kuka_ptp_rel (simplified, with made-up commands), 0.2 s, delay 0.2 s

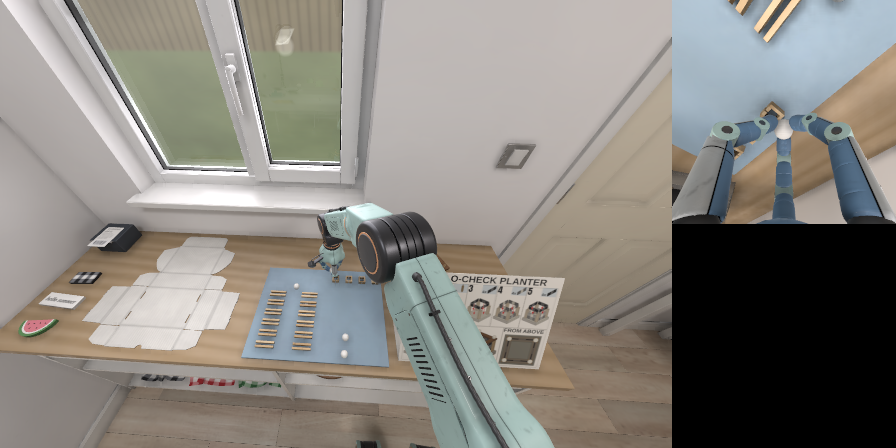R joints -24 57 67 -4 49 12, 564 261 63, 1 0 -100, 97 25 1, 16, tips 0 -17 146, 14 7 146, -14 8 146. Torso joints 284. Base. Camera 54 216 790, 73 5 -69, 6 -100 0

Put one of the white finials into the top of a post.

PTP_REL {A1 3.91, A2 -4.15, A3 4.73, A4 0.81, A5 -0.90, A6 -2.34}
GRIP(1.6)
